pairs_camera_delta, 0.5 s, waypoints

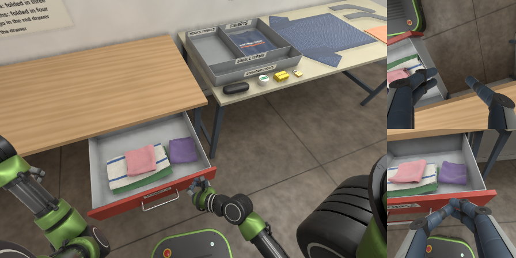R 10 222 755, -26 -17 95, 94 -29 20, 0, tips 0 -4 144, 12 4 146, -12 4 146. L -562 165 632, -3 51 86, -100 -8 1, 53, tips 0 36 145, 12 -34 146, -12 -34 147. Base. Head -10 55. Camera 1552, 0 -57 -82

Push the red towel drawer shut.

R: position x=+0 y=+1 z=-2 rotation rx=+0.1 ry=+0.0 rz=+0.0 thumb thumb_x=+0 thumb_y=+1 thumb_z=+0 index index_x=+0 index_y=-1 index_z=+0 middle middle_x=+0 middle_y=-1 middle_z=-1 | L: position x=+0 y=+2 z=-2 grip=+1 thumb thumb_x=+0 thumb_y=+1 thumb_z=+0 index index_x=+0 index_y=-1 index_z=+0 middle middle_x=+0 middle_y=+0 middle_z=+0 | base forward=+0 left=+0 turn_left=+0.0 | head pan=+0.0 tilt=+0.1
